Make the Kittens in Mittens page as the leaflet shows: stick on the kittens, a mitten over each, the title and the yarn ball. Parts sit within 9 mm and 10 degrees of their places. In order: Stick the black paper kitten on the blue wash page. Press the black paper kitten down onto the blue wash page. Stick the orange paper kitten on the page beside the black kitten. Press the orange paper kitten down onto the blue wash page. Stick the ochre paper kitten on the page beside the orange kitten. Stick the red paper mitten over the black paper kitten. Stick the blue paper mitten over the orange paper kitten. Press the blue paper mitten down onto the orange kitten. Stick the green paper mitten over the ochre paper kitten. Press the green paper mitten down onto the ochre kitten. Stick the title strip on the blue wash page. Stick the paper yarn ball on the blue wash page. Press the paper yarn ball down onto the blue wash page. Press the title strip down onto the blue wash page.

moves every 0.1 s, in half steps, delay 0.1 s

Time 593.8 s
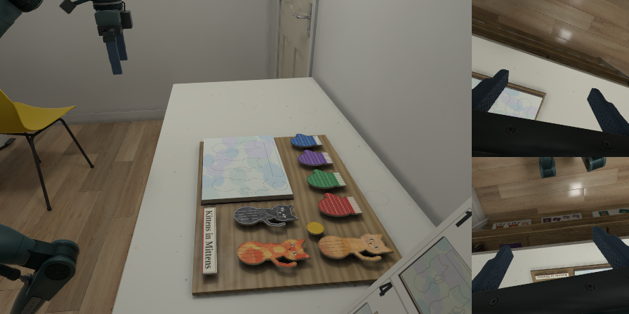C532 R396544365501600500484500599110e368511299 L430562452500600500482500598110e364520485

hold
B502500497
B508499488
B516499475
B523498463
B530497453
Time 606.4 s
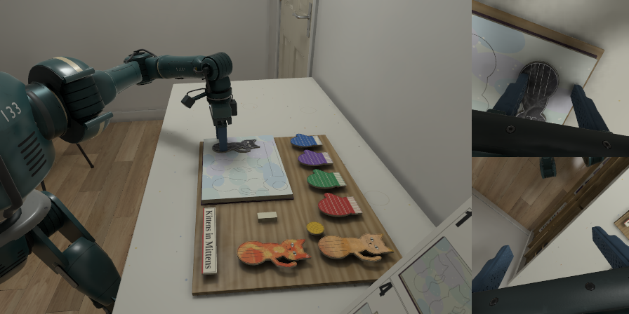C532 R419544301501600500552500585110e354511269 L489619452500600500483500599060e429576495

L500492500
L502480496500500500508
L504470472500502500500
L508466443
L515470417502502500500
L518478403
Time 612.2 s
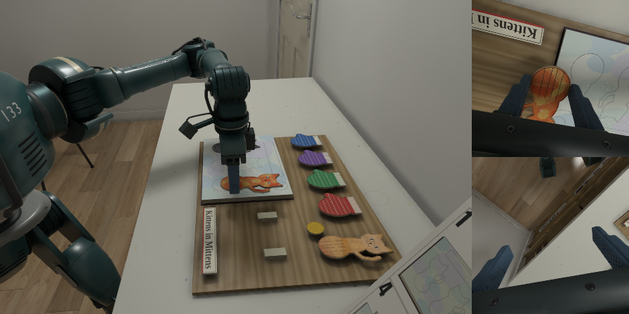C532 R419544301501600500552500585110e354511269 L497609394500600500493500600052e477561463

L479510606
L479514604502500500500
L480518591
L483520577
L488518555
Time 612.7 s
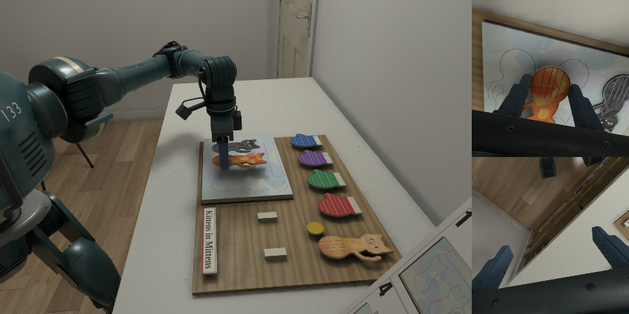C532 R419544301501600500552500585110e354511269 L492612418501600500493500600052e457568484

L494512532
L497506514
hold
hold
hold
L502510500
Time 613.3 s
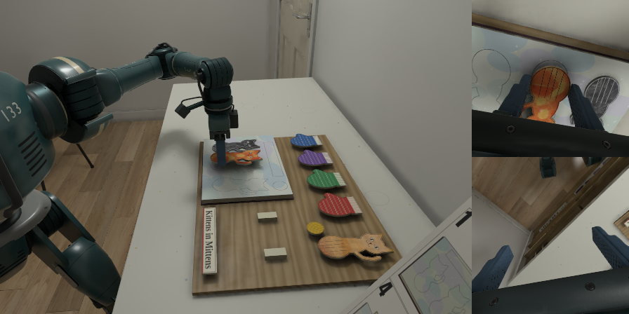C532 R419544301501600500552500585110e354511269 L490615427500600500493500600052e449570489

L500518502
L500520502
L500516500
L500512500
L500508500
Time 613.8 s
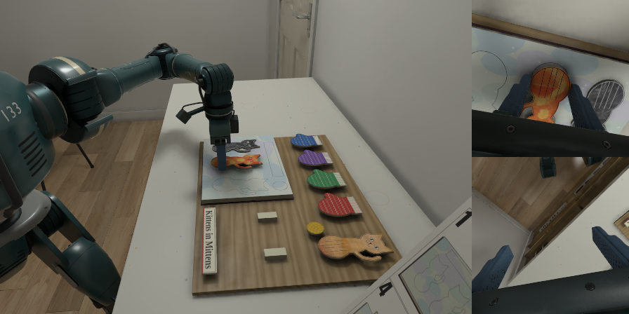C532 R419544301501600500552500585110e354511269 L490618427500600500493500600052e448570489

L500504500
L500502500
L500502500
L500502500498500500510
L500502500498500500508
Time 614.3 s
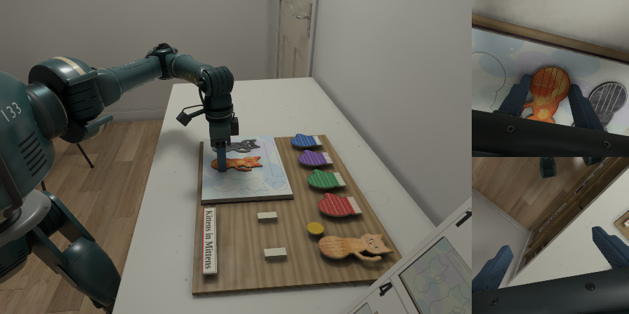C532 R419544301501600500552500585110e354511269 L490619427500600500493500600052e448570489

hold
hold
hold
hold
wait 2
L500492500
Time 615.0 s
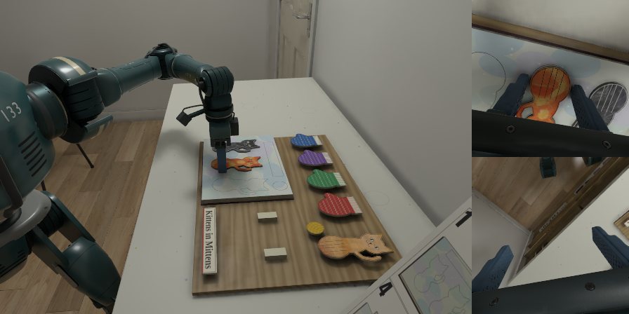C532 R419544301501600500552500585110e354511269 L490620427500600500493500600060e448570489

L500484498
L501486490
L501496482
L501500480
L501502484
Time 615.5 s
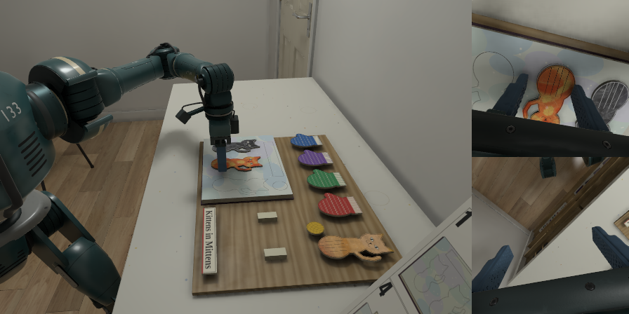C532 R419544301501600500552500585110e354511269 L490617424500600500493500600060e450569488

L501506490
L500508496
L500508500
L500506502
hold
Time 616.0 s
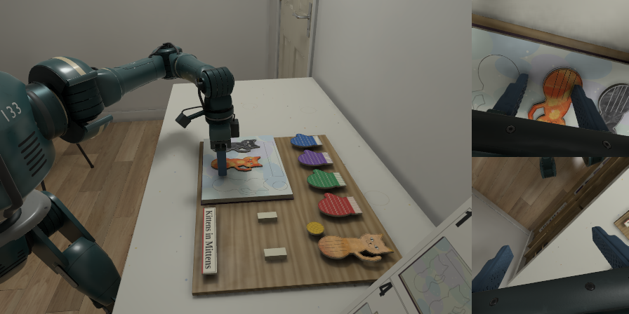C532 R419544301501600500552500585110e354511269 L490619423500600500493500600060e452569487

hold
L500506500
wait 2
L500492500
L502480498500500500508
L517468479500502500500
L533464458500504500500
L550468437500506500500
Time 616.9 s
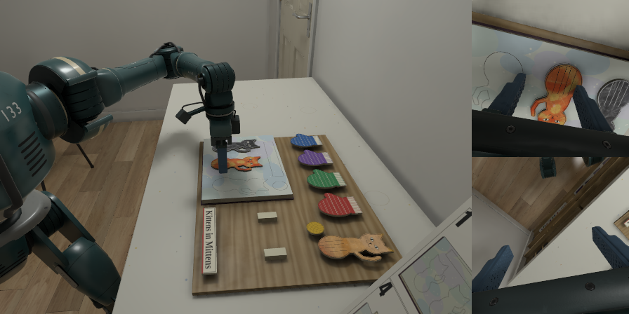C532 R419544301501600500552500585110e354511269 L491615421500600500494500600068e455568485

L559476424500508500500e576474433
L563484418500510500500e573470427
L565486416498508500500e567474421
L565490416498508500500e559478420
L565494416500508498500
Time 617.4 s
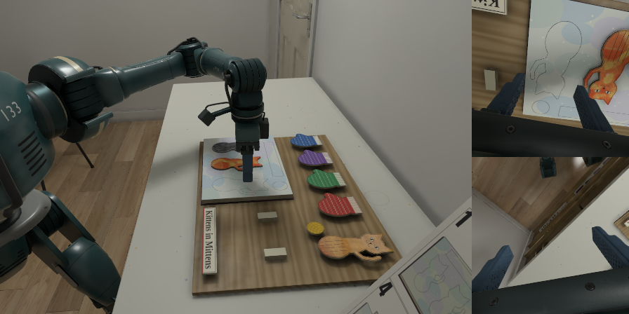C532 R419544301501600500552500585110e354511269 L507609401499600500500500600068e474562467

L563496416500508498500
L563500416498508498500
L565502418498508500500
L565504418500508500500
L565506416500510498500
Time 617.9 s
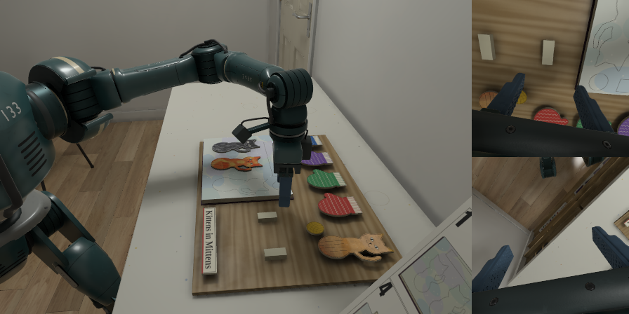C532 R419544301501600500552500585110e354511269 L525608379499600500508500600068e487559443

L565508418500510498500
L559510426498508498500
L548512439498508498500
L535510456500506498500
L522508473500506498500
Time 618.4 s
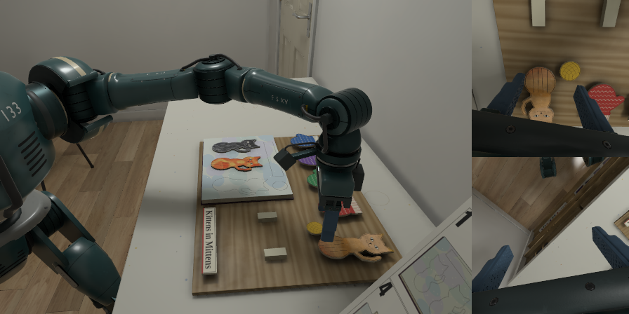C532 R419544301501600500552500585110e354511269 L541610358499600500516500599068e490559413

L511506487
L506502498
L502500502500500500500
hold
L500500500
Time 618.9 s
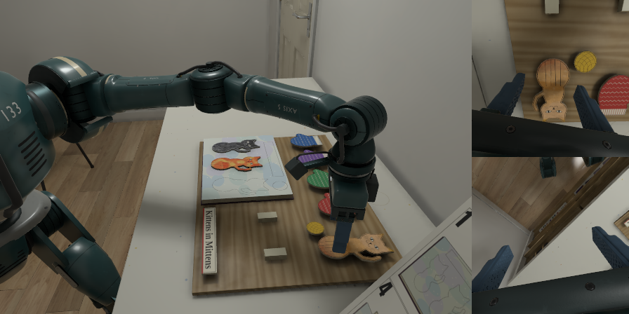C532 R419544301501600500552500585110e354511269 L544611355500600500519500598068e489560406

L500502500
L500514502
L500526504
L502532506
L502532504500502500500
L500526500
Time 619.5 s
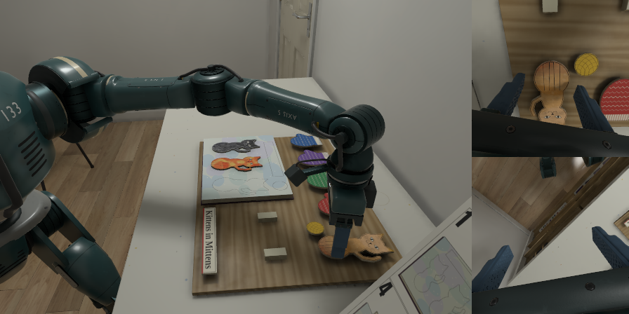C532 R419544301501600500552500585110e354511269 L544615355500600500519500598068e490562407

L500518500
L500512500
L500508500
hold
L500502500
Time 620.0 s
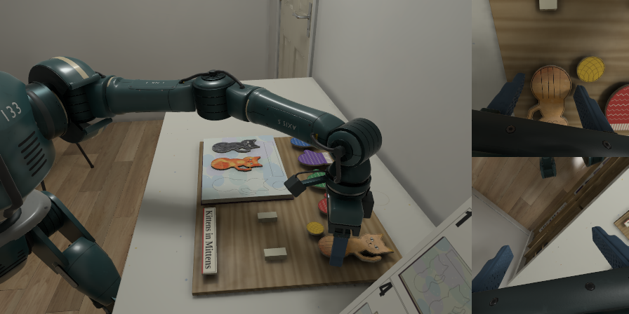C532 R419544301501600500552500585110e354511269 L544620356500600500520500598068e490565407

L500500500500500500478
hold
hold
hold
hold
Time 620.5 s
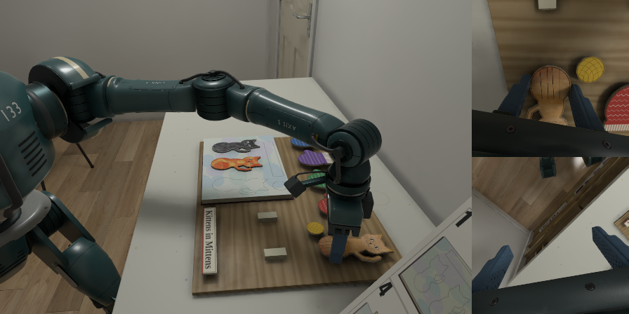C532 R419544301501600500552500585110e354511269 L544620356500600500519500598053e490565407

hold
L500500500500500500493
L500500500500500500504
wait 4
L500488500
L496476502
L483464517
L466462536500502500500
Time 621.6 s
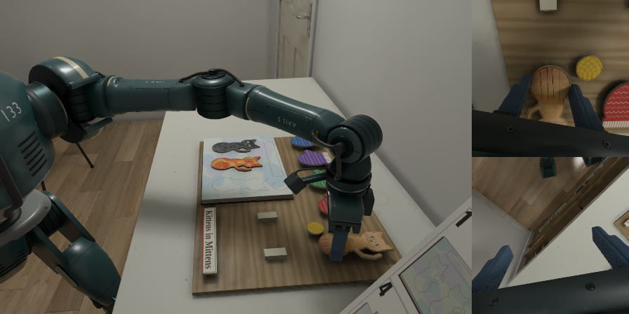C532 R419544301501600500552500585110e354511269 L544618356500600500520500598053e490564408

L447466554e500476600
L434474566500504500500
L429482573
L427488573500504502500
L427496573
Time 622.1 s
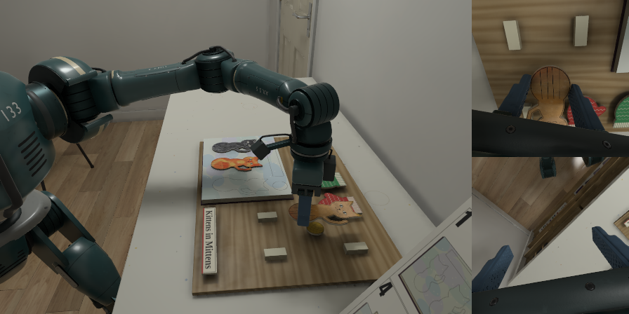C532 R419544301501600500552500585110e354511269 L530610370501600500522500598053e489559433

L427498573502504502500
L427502573502504502500
L427506573500504502500
L427512573500504502500
L428514571500504502500
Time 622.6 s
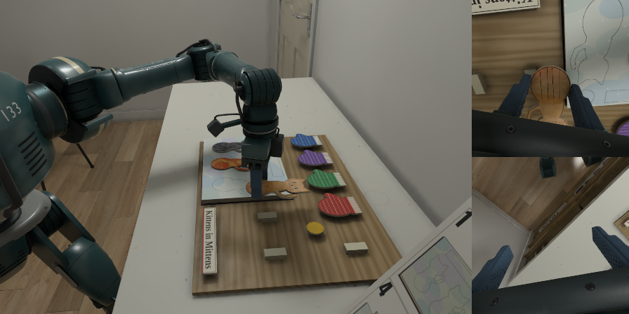C532 R419544301501600500552500585110e354511269 L510609389501600500525500597053e480561458

L436518564502504502500
L445520554502504502500
L460518537
L475514522500502502500
L489508511
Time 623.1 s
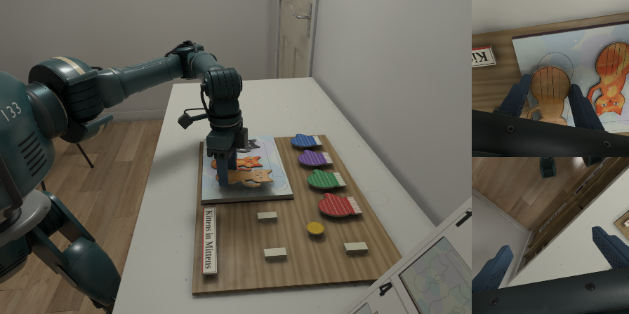C532 R419544301501600500552500585110e354511269 L494614404500600500529500596053e468565474

hold
hold
hold
L502510500
L502518502
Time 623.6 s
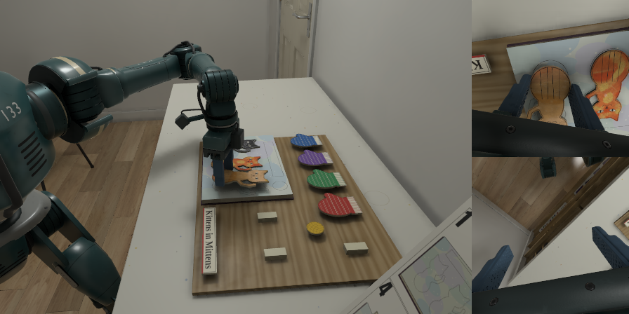C532 R419544301501600500552500585110e354511269 L492615405500600500529500596053e467566475

L502520502
L500516500500502498500
L500512500
L500508500500500500500
L500504500
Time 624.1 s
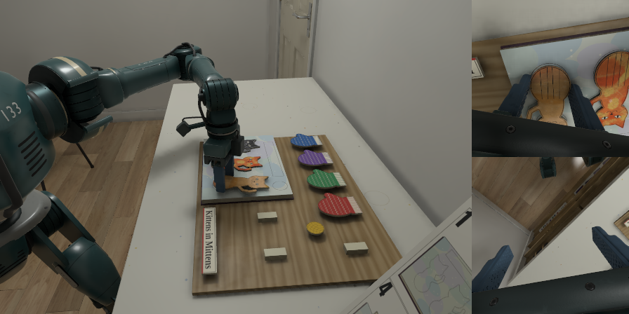C532 R419544301501600500552500585110e354511269 L493619406500600500530500595053e467567476

L500504500
hold
L500502500500500500510
L500502500500500500509
hold
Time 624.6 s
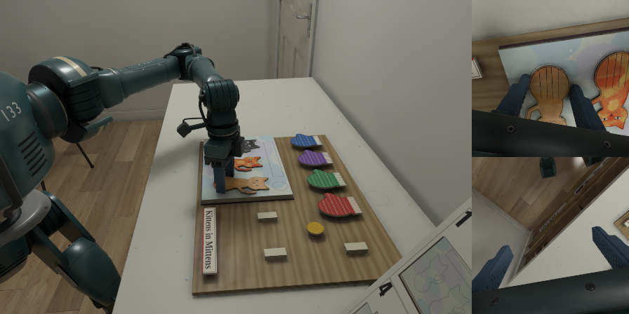C532 R419544301501600500552500585110e354511269 L493620406500600500530500595055e467567476

hold
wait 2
L500492500
L500486498
L497488490
L495494482
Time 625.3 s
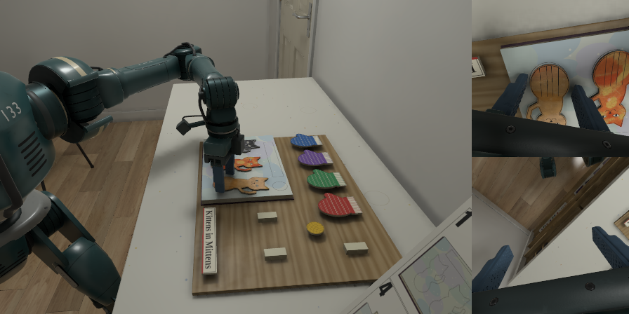C532 R419544301501600500552500585110e354511269 L492618405500600500530500595062e467566476

L493498480e511492487
L495502482e509490491
L497506490
L500508498
L500508500
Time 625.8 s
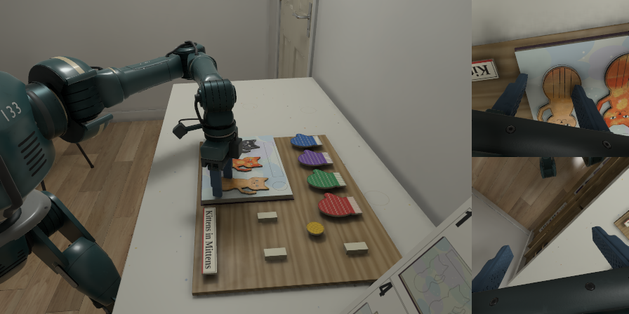C532 R419544301501600500552500585110e354511269 L491618401500600500530500596062e470565473

L500506500
hold
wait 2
L500500500
L500492500498498500536
L504480498498490500500
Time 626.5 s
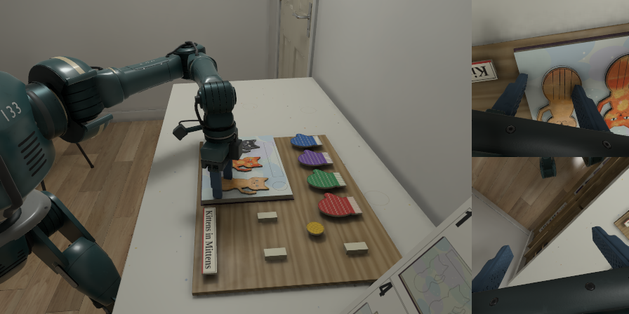C532 R419544301501600500552500585110e354511269 L491619401500600500530500596062e470565473

L510470497500480500500
L524470492500470500500
L535476490500464500500
L543480487500462500500
L545484485500462500500
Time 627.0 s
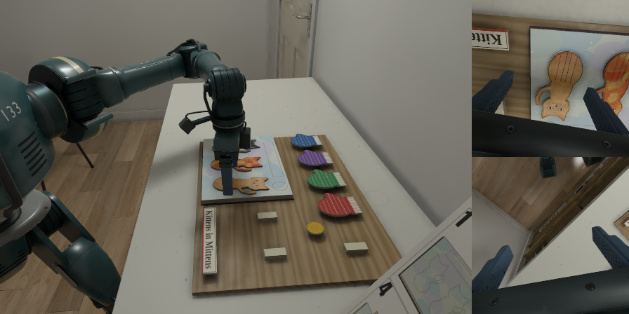C532 R419544301501600500552500585110e354511269 L497612400500600500505500600098e472564471

L545488485500460500500
L545492485500460500500
L547492485500462498500
L547494487500462498500
L547494487500462500500e516490473
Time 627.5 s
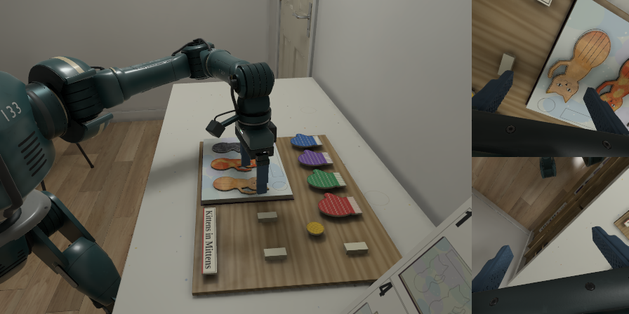C532 R419544301501600500552500585110e354511269 L510609396500600500469500595098e477562463

L547496485500462500500e516488471
L547496483500462498500e514490473
L547498485500462498500
L547498487500462500500
L547500485500462500500
